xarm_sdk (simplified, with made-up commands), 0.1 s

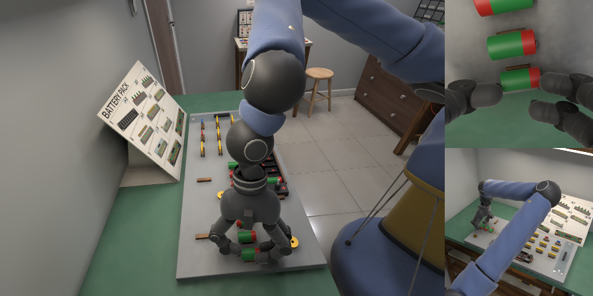R 790 -238 866, 14 22 -97, -74 67 5, 30, tips 0 -27 158, 15 29 160, -15 21 157. Base. Camera 930 -92 1332, -40 -66 -64, -83 55 -5
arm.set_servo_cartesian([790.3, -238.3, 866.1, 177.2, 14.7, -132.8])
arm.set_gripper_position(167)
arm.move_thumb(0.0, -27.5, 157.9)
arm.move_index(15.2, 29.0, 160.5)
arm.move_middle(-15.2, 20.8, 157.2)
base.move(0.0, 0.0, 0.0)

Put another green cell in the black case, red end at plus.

arm.set_servo_cartesian([785.7, -241.4, 881.4, 177.3, 14.7, -132.8])
arm.set_gripper_position(70)
arm.move_thumb(0.0, -16.9, 152.7)
arm.move_index(15.2, 16.1, 155.5)
arm.move_middle(-15.2, 17.4, 155.8)
base.move(0.1, 0.0, 0.0)
